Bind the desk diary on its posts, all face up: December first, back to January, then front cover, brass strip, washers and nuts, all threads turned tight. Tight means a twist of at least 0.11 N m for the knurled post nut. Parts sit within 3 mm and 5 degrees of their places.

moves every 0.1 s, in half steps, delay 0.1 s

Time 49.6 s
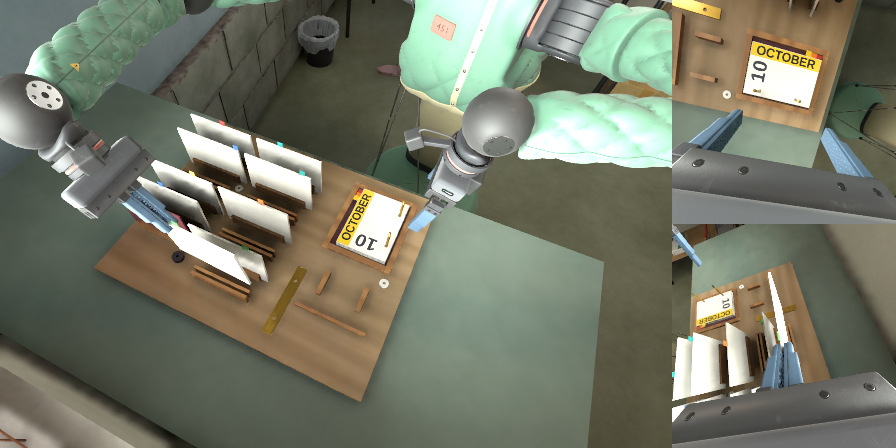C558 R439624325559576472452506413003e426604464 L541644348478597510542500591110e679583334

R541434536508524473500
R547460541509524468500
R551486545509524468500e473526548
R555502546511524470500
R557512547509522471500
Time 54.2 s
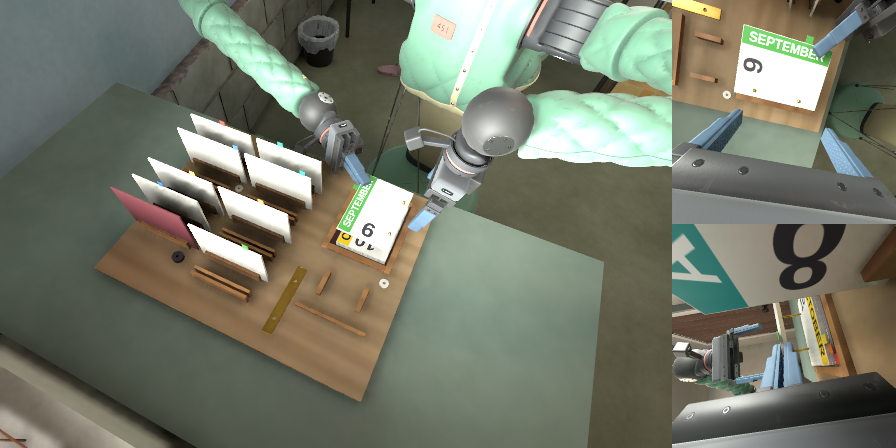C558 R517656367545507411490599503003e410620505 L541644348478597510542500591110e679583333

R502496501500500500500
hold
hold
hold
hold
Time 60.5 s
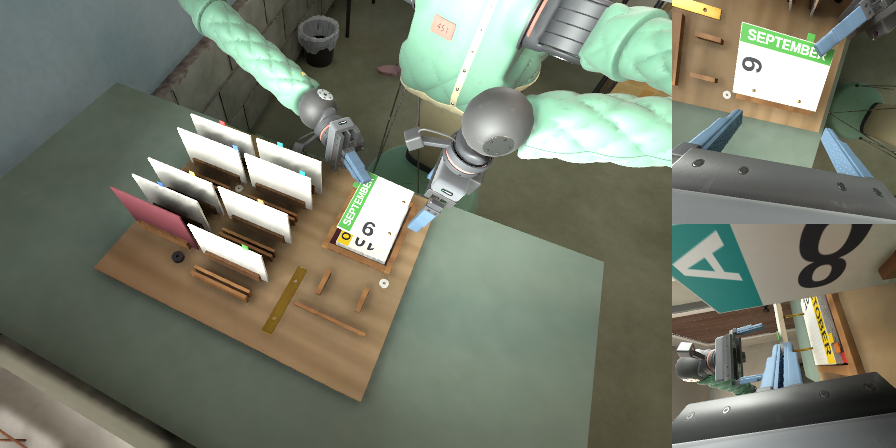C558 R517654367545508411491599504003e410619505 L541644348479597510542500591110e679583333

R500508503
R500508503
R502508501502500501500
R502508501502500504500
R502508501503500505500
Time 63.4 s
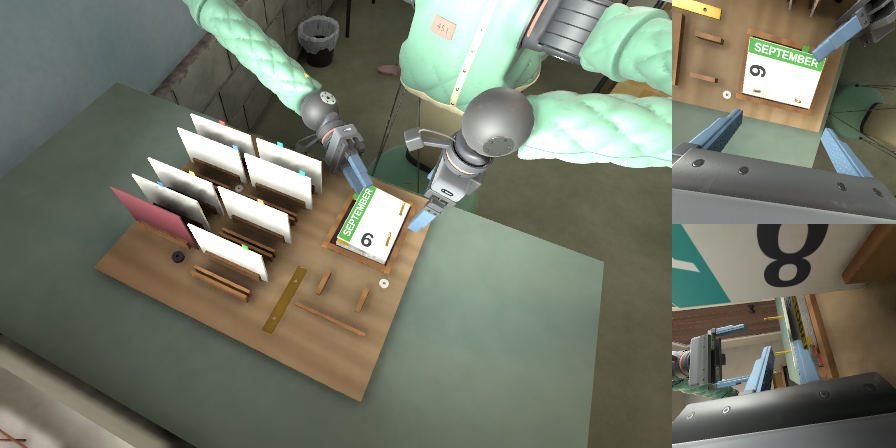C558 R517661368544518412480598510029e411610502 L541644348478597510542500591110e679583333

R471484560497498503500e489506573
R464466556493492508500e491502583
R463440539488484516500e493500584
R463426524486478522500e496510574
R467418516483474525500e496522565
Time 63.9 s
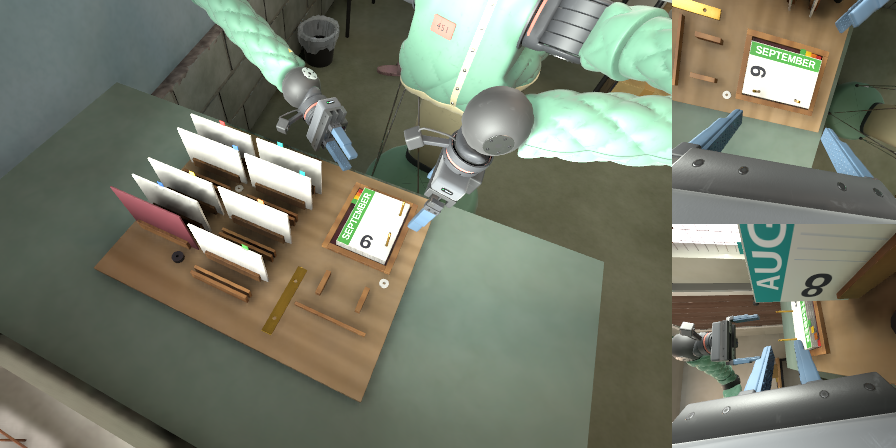C558 R509652380550516415471596502029e409608522 L541644348479597510542500591110e679583333

R466418515482474527500
R466422518483474525500
R466430515483474525500
R468440515485474526500
R470450513485474526500
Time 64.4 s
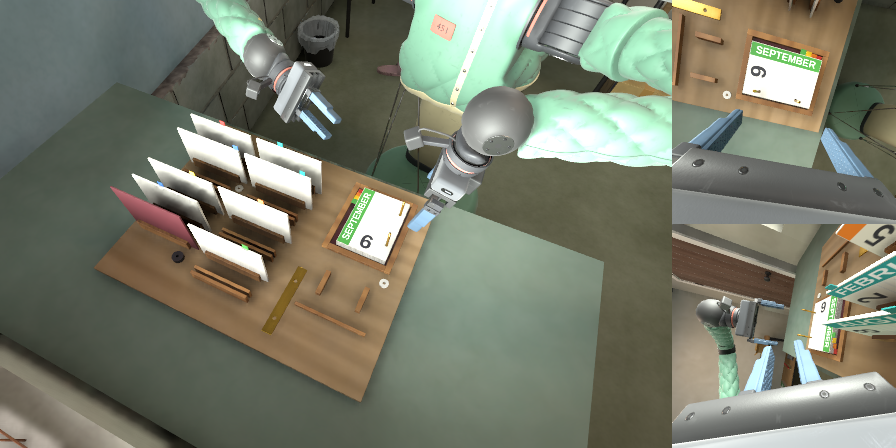C558 R499632384564518426452585479029e409615537 L541644348479597510542500591110e679583333

R471460512486474528500
R472470507486474528500
R473478506489474528500
R476490506491476529500
R475498504489476530500
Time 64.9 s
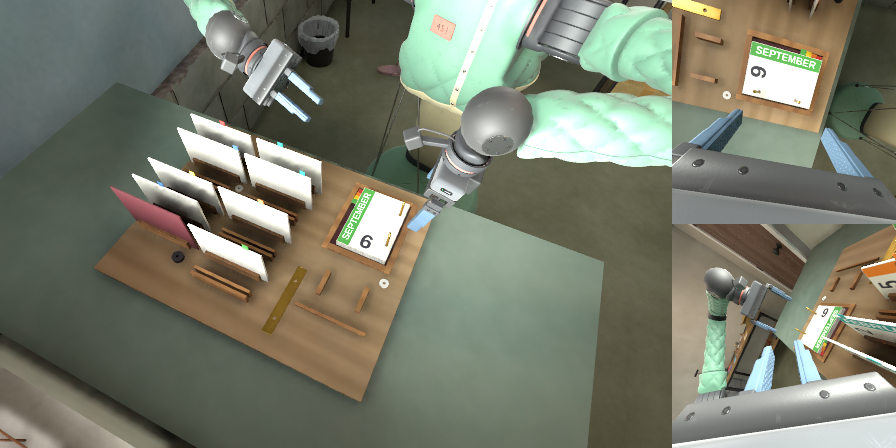C558 R490625386575530441439565455029e408620537 L541644348479597510542500591110e679583333

R476506503492476530500
R475510502492476530500e499488467
R475512502492476530500e499488467
R475512502492476530500
R475512502492476533500
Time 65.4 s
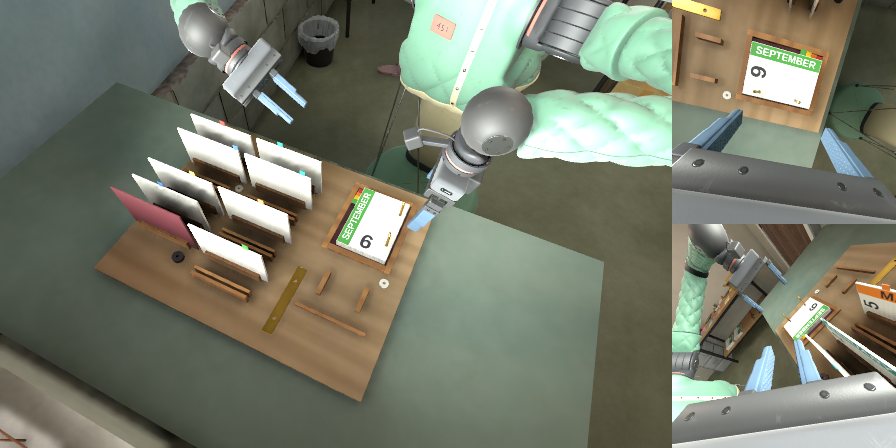C558 R483628387576547455436543436029e408618532 L541644348479597510542500591110e679583333

R475512502491476532500
R473512500492476530500
R473510500492476530500
R472510502494478532500
R472512502492476533500
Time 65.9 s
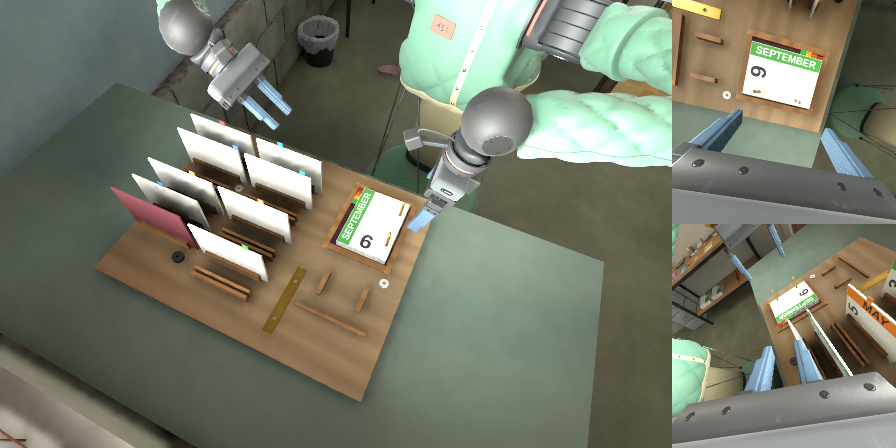C558 R476631386570563466442522422029e408616527 L541644348479597510542500591110e679583333

R472512502492476530500
R473510500493478529500
R476508500493482526500
R482504500496486520500e502490480
R490502502497490513500e502492483
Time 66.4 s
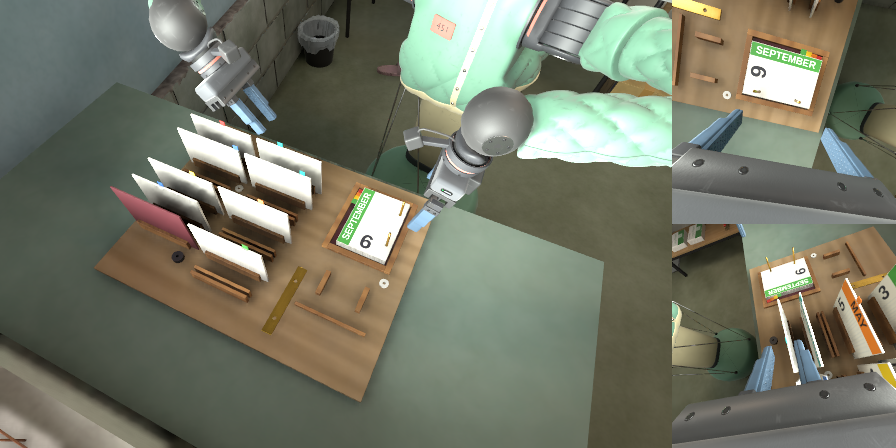C558 R468635386557577473455503411029e408613523 L541644348479597510542500591110e679583333

hold
R502498501
hold
hold
R502510501
R503526503
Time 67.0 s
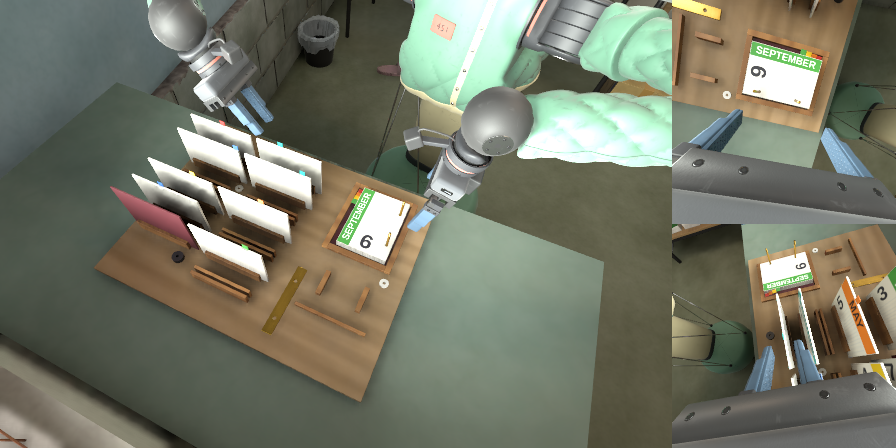C558 R467635386555579474458500409029e409611522 L541644348479597510542500591110e679583333

R503544503
R502552501
R502548501
R502536501e499514492
R502516501
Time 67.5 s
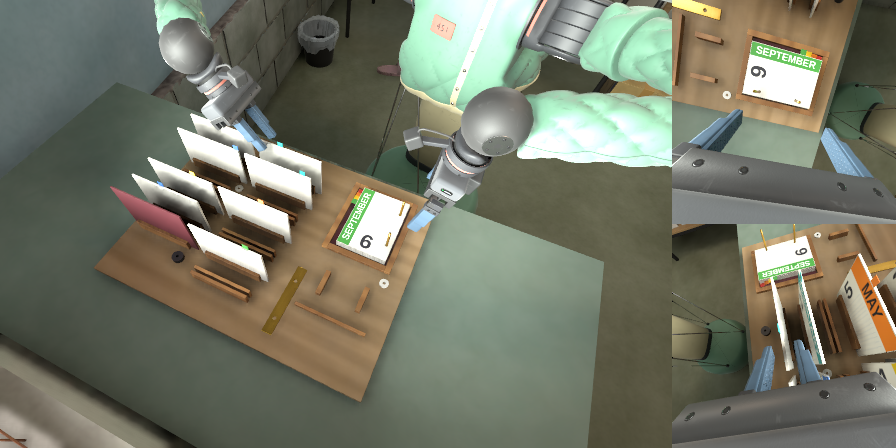C558 R467647386555579475458500409029e408616523 L541644348479597510542500591110e679583333

R502502501
hold
R502496501500502500471
R502496501
R502496501500500500500
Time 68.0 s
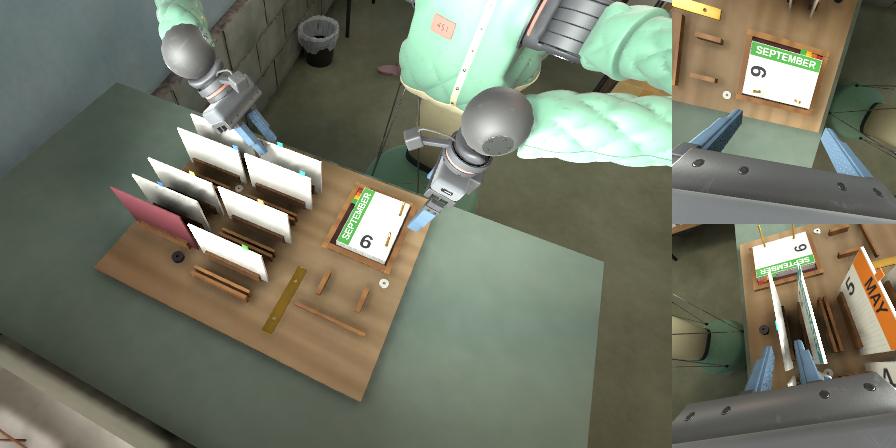C558 R467649386555579474457500410028e408617523 L541644348479597510542500591110e679583333

hold
hold
hold
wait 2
R503478503
R503456503
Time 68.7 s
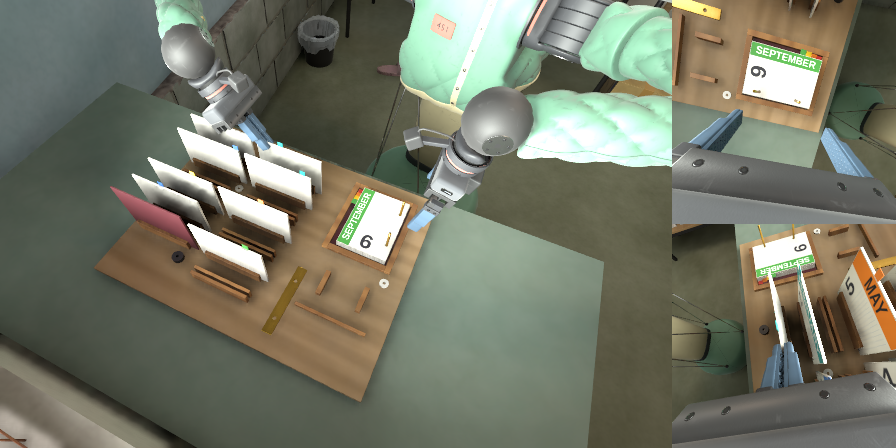C558 R467648386555579474457500410003e408616523 L541644348479597510542500591110e679583333

R502432501500502497500
R503412500504506493500e503472484
R506394500505510488500e505464483
R508384499505514486500
R514390499506518478500
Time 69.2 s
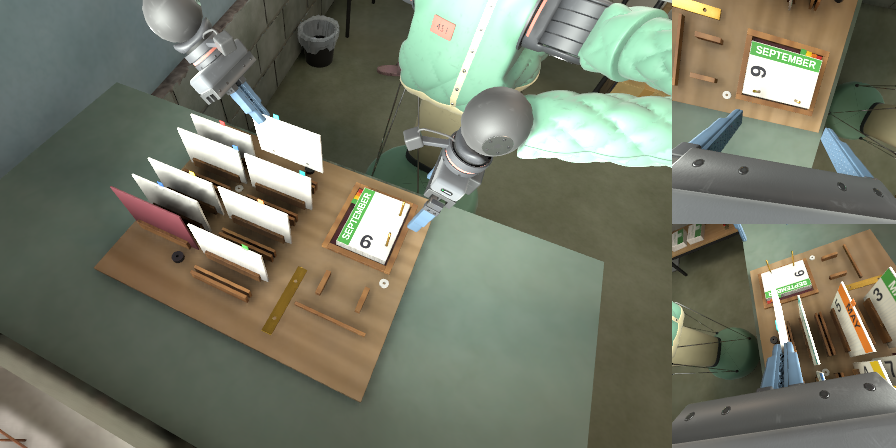C558 R468627386559576473452505412003e409610522 L541644348479597510542500591110e679583333

R521408497508520473500
R525434496509522471500
R528462495509524471500e500500500
R531486495511526470500
R534502495511526470500
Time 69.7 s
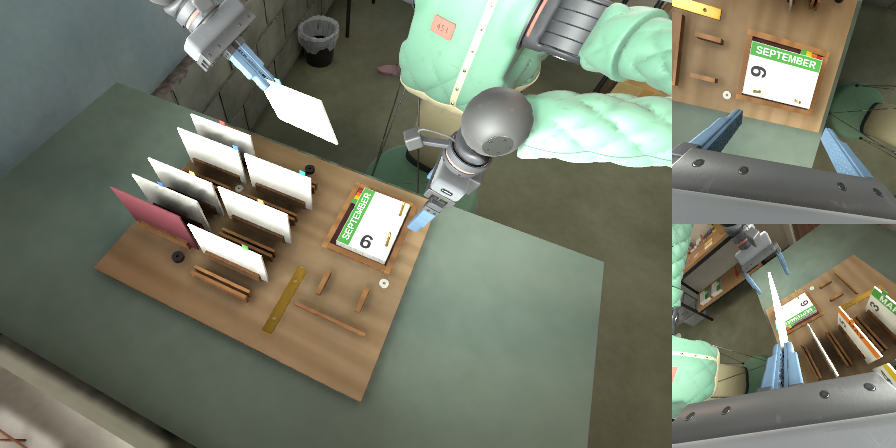C558 R474610385570562465438528426003e409606524 L541644348479597510542500591110e679583333

R534512495509524471500
R534516495509524471500
R534518495511524470500
R532516494509524471500
R532516494509524471500
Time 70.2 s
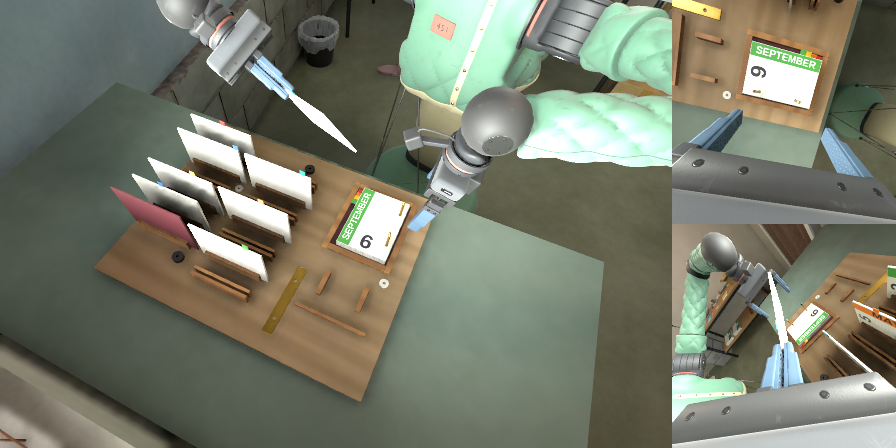C558 R482614383576547455435550443003e409611527 L541644348479597510542500591110e679583333

R532516494509524471500
R532516494509524471500
R531516492509524471500
R531516492509524471500e499510504
R531518495509524471500
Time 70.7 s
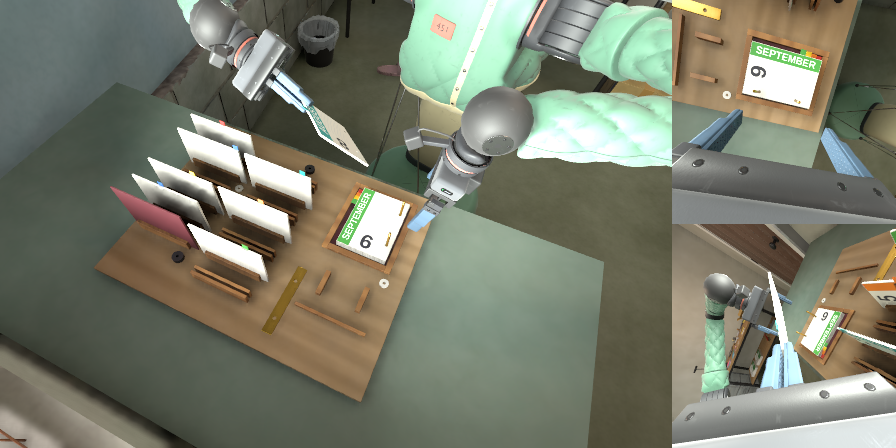C558 R490619381575532442440571463003e408615531 L541644348479597510542500591110e679583333

R531516495509524471500
R529518494509524471500
R531520492509524471500
R533524489511524472500
R537530485512524471500
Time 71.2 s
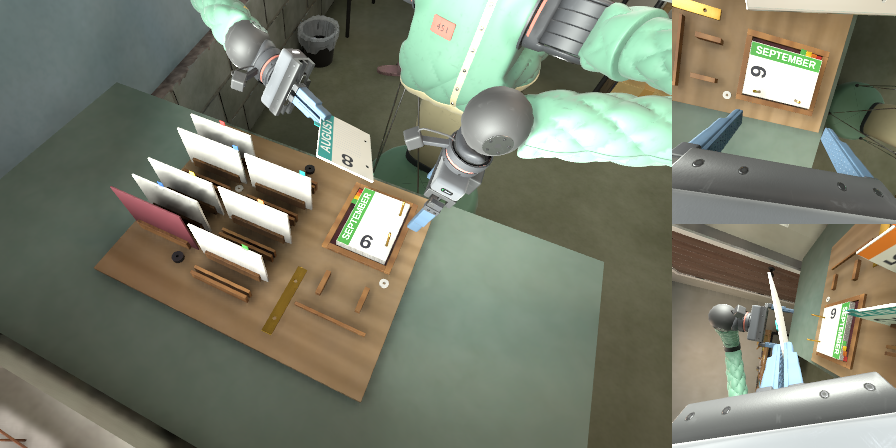C558 R498625379567519428456588482003e408615533 L541644348479597510542500591110e679583333

R543538482511524470500
R547548477509524471500
R551558473511526472500
R555564468510524474500
R553566467509520478500
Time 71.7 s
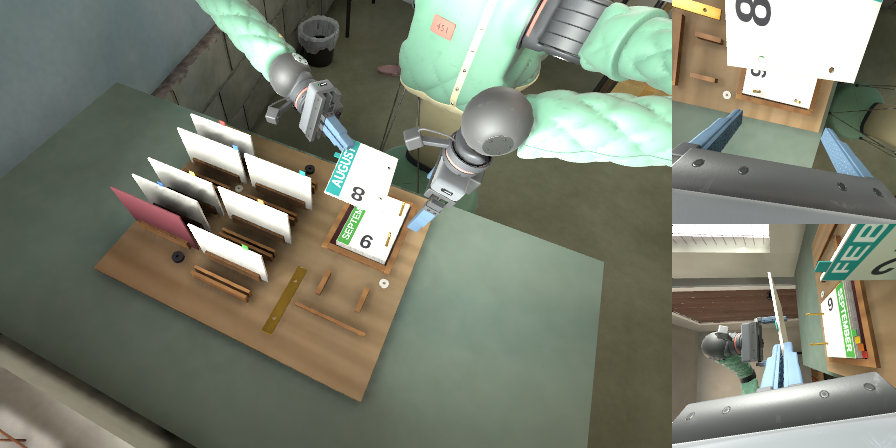C558 R509638372553510416479598499003e409607522 L541644348479597510542500591110e679583333

R546556472506514481500
R531538482504510490500
R515522495501506496500
R507512501
R500506503
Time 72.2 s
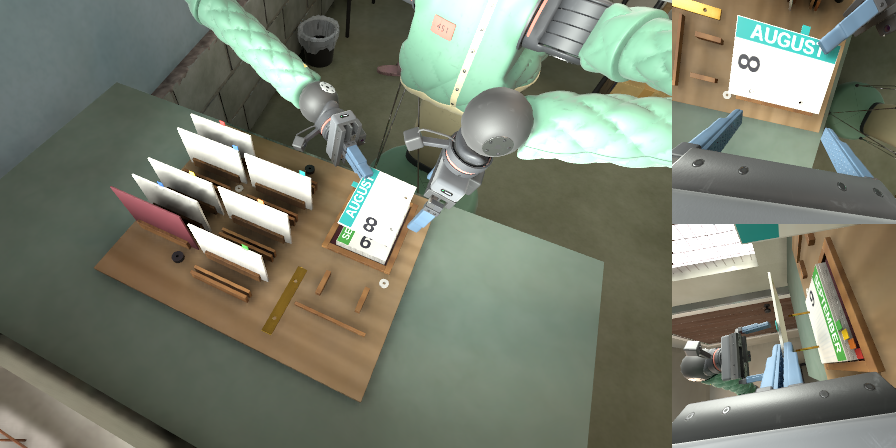C558 R518650366545508411491599505003e411612504 L541644348479597510542500591110e679583333

R499504502
hold
hold
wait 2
R502498504
R500502506
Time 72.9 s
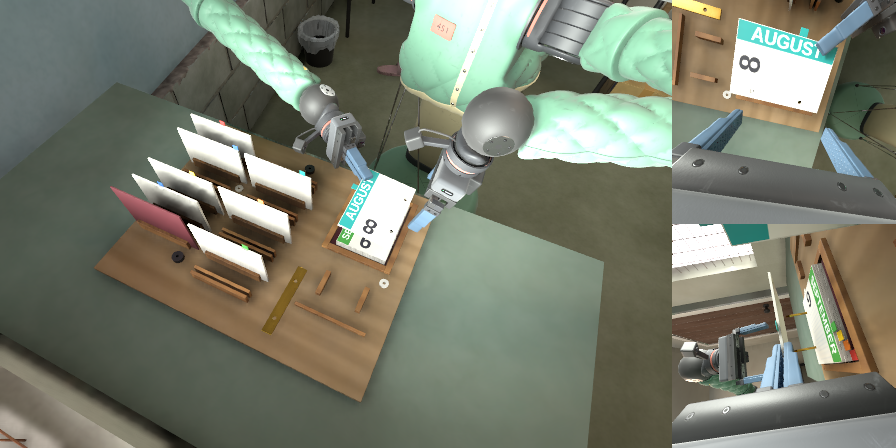C558 R518651366545508411491599505003e410613504 L541644348478597510542500591110e679583333

R500506506
R500506503
R502506501
R502508501
R500510503
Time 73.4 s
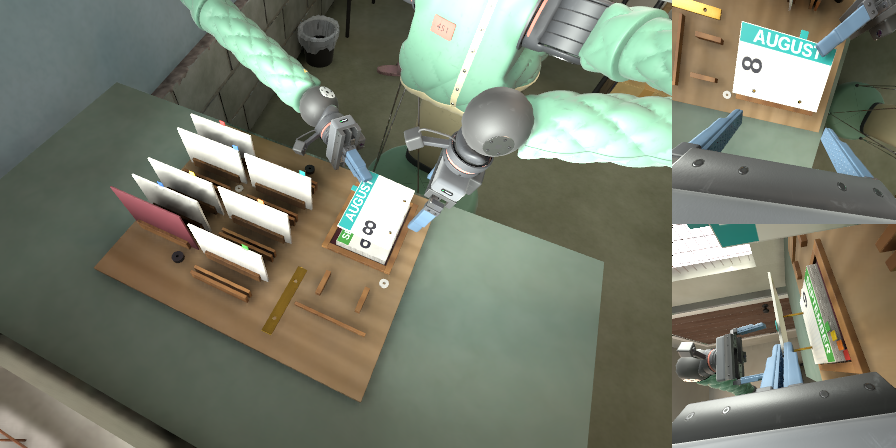C558 R518653367545508411491599505003e410615504 L541644348478597510542500591110e679583333

R500508503
R500508503
R502508501
R502508501500500503500
R502508501503500505500
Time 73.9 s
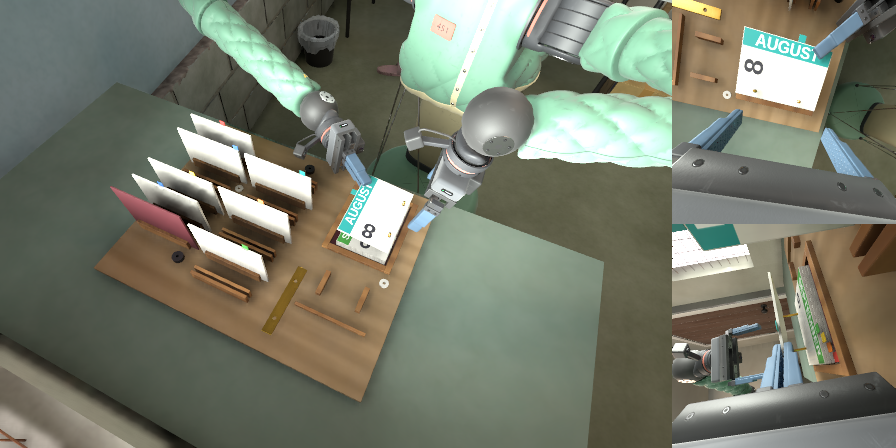C558 R518656367545508411491599505003e410618504 L541644348478597510542500591110e679583333

R500506503503500508500
R502506501503500508500
R502506501503500508500
R502506501503500508500
R503506503503500508500
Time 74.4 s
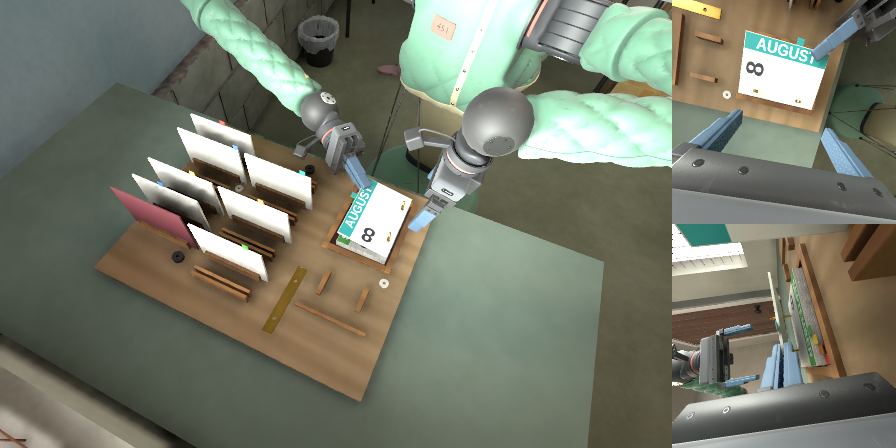C558 R518659367544514411484598507003e411612502 L541644348478597510542500591110e679583333

R503506503503500505500
R502502501502500504500e502488489
Re501498493
hold
hold
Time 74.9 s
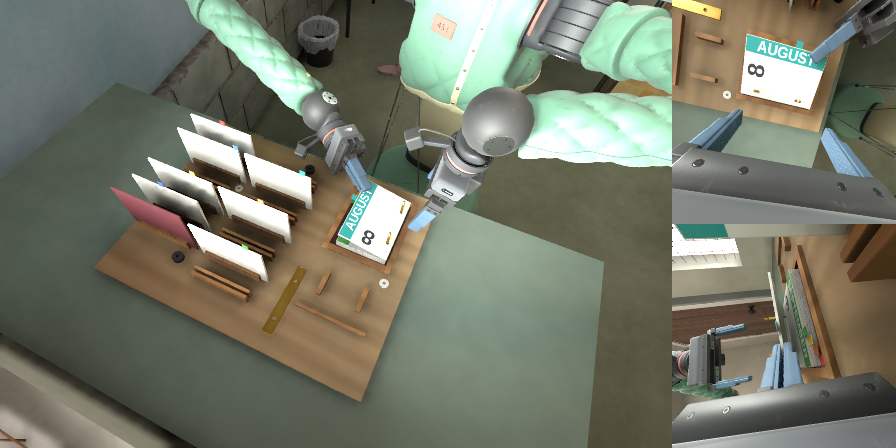C558 R518661366544518412480597510003e412606500 L541643348478597510542500591110e679582333

R500496503498500499519
hold
R500498503500500500500
hold
R499496504
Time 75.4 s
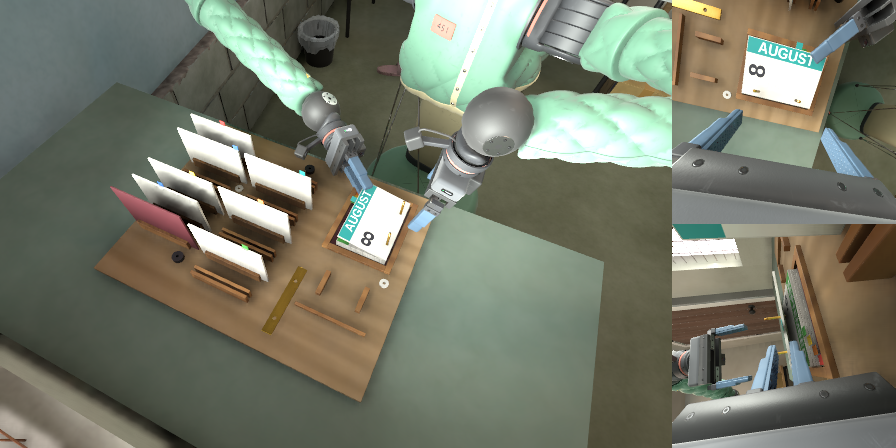C558 R518661367544518412480598510022e412607500 L541644348478597510542500591110e679583333

R494494519
R484492536
R474486554499498502500e487510569
R466478563497496503500e487506587
R464454551492488512500e490502590
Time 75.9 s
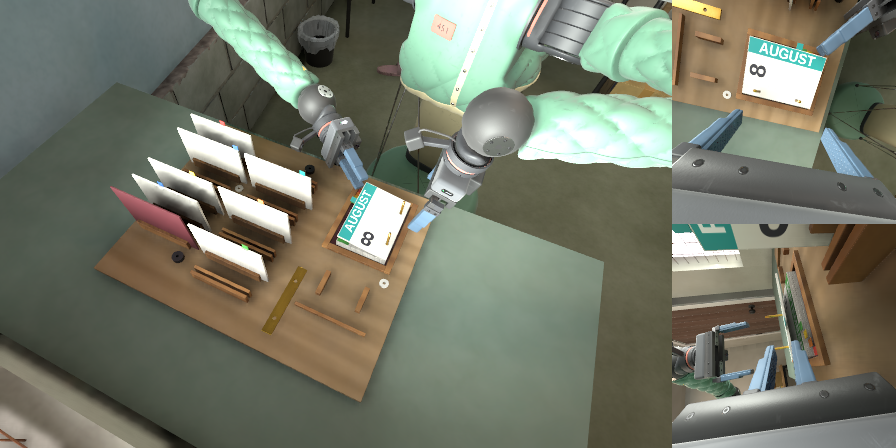C558 R515660373544518412479597509022e410607509 L541644348478597510542500591110e679583333

R464430529487480521503e492500581
R464418519486474525500e496510571
R464418516485474526504
R463424515485474526500
R461428514485474526500
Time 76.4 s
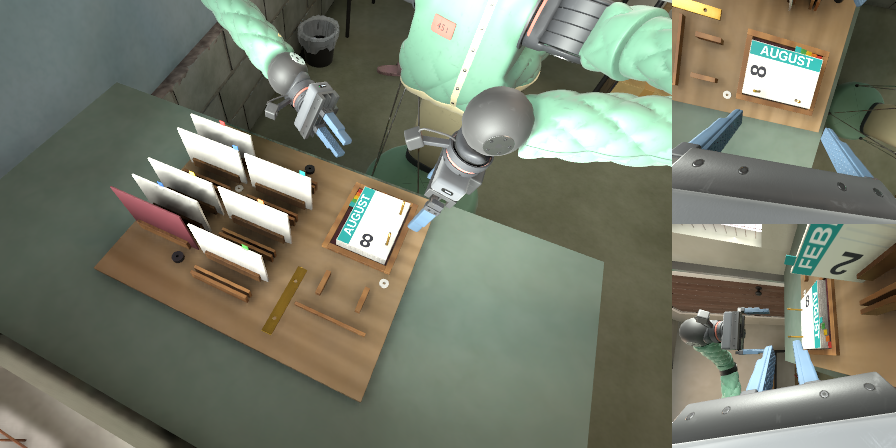C558 R505643382556518419462592494026e409606531 L541644348478597510542500591110e679583333

R454434510485474526500
R451446507486474525500
R445456502487474526500
R443464495488474526500
R437474490488474529500
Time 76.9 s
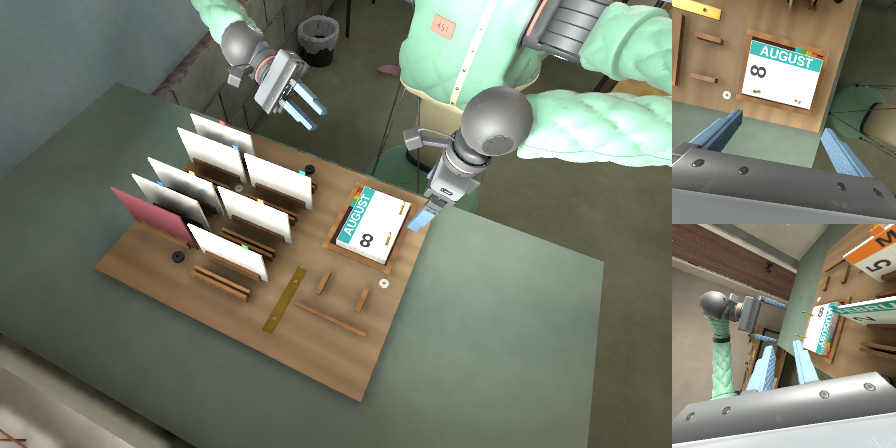C558 R492628384568524431445579472026e408618539 L541644348479597510542500591110e679583333

R434486487488474529503
R428496485491474529500
R421502481491476529500
R421508478492476530500
R418510475492476530500
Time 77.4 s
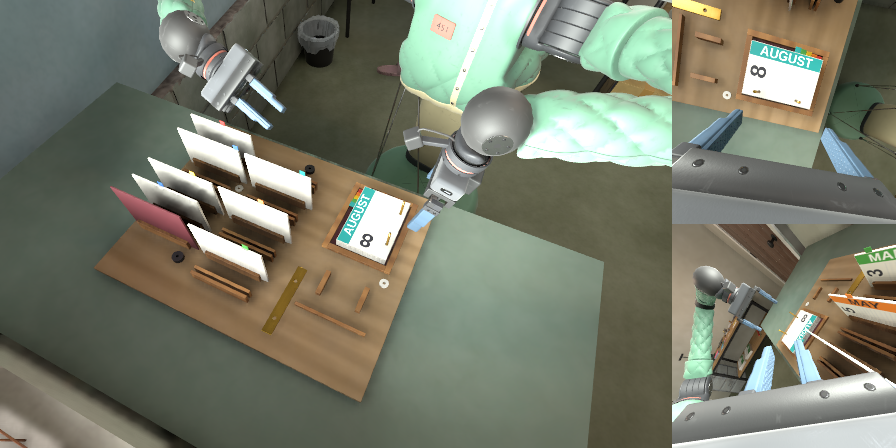C558 R470626379575538447435556449029e408621531 L541644348479597510542500591110e679583333

R418510475492476530500
R418512475492476530500
R415512476491476532500
R415512476491476532500e504488435
R415512476492476530500e506488436
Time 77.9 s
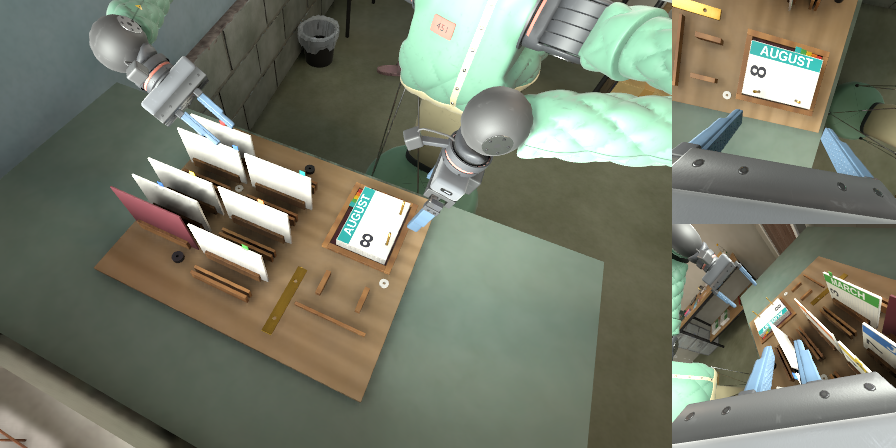C558 R447630373573555460437533430029e408619518 L541644348479597510542500591110e679583333

R415510476492478530500e507490434
R415510476491478532500e508488430
R413510474492476533500e511486427
R416510474492476530500e514482430
R423510478492478527500e514486435
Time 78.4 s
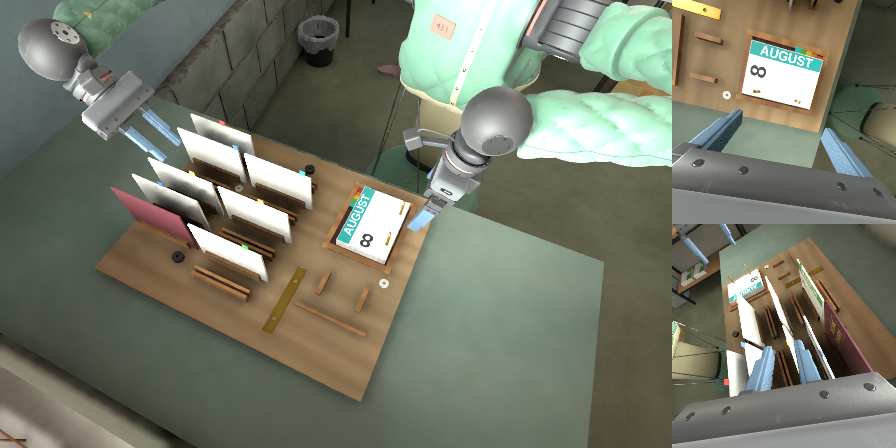C558 R425633366564570470446513417029e410616507 L541643348479597510542500591110e679582333

R438506483493484523500e512492444
R460500488495490517500e508496454
R480500496499494510500
R496498499499498504500
hold
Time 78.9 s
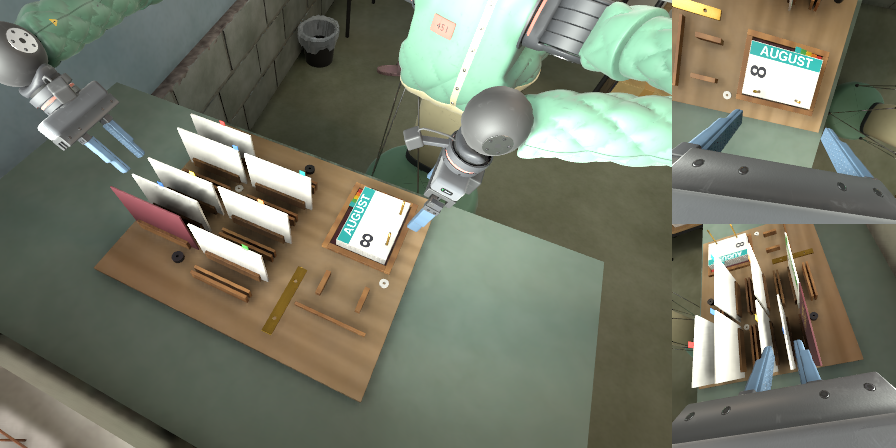C558 R411635362556579475457501409029e412613498 L541643348479597510542500591110e679582333

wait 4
R503496500
hold
hold
hold
R503510503
R503526503
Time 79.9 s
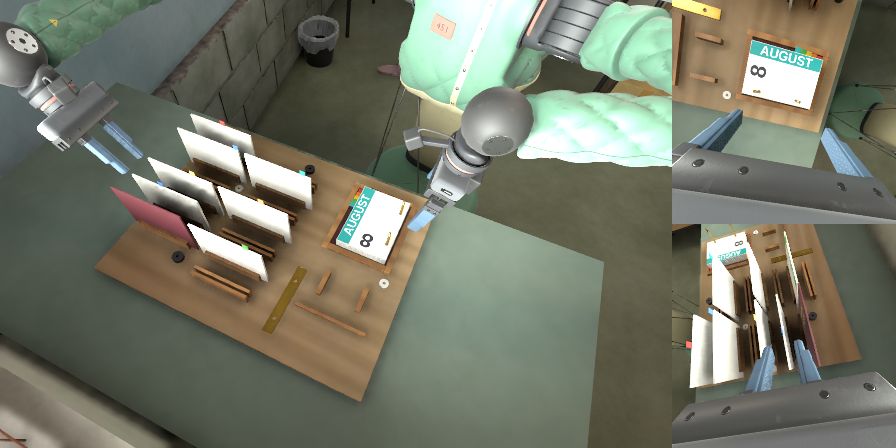C558 R411635362555579474457500410029e412613498 L541644348479597510542500591110e679582333

R502546501
R502552501
R500546503
R500534503
R503514503
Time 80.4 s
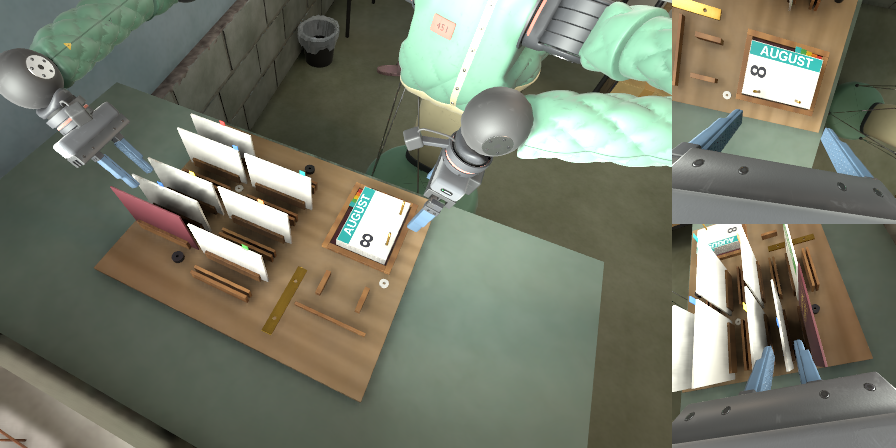C558 R411647362555579474457500410029e411618499 L541644348479597510542500591110e679582333

R503504503
hold
R502498501500500500471
hold
hold
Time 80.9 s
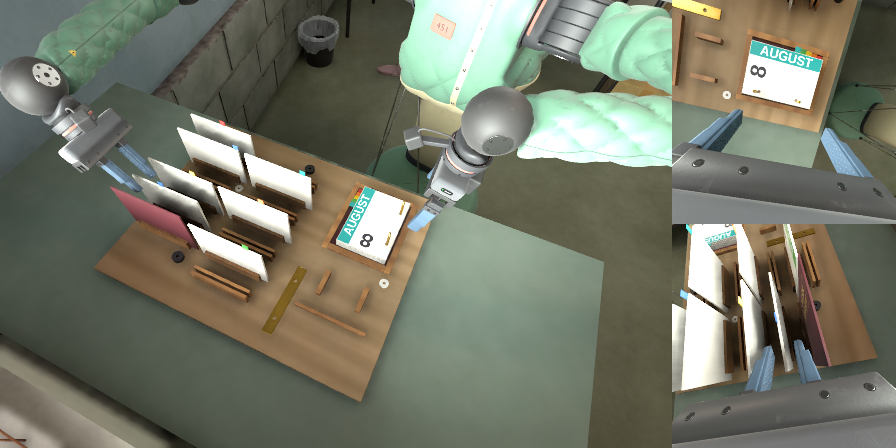C558 R411649362555579474457500410008e411619499 L541644348479597510542500591110e679582333

hold
hold
hold
R502476501
R502454501
R504428501501504496500e507472480
